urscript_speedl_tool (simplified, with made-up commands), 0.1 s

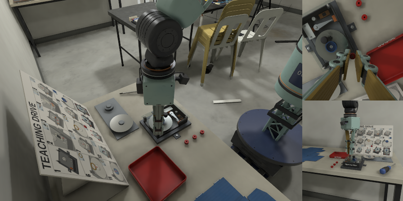R 12 505 404, 0 100 0, 0 0 -100, 15. Base. Camera 1360, -2 68 73, 100 3 0

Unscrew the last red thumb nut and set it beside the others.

speedl(in_tool([0.000, 0.000, 0.000, -0.01, 0.00, -1.51]), a=5)
rq_move(243)
set_base([0.000, 0.000, 0.00])
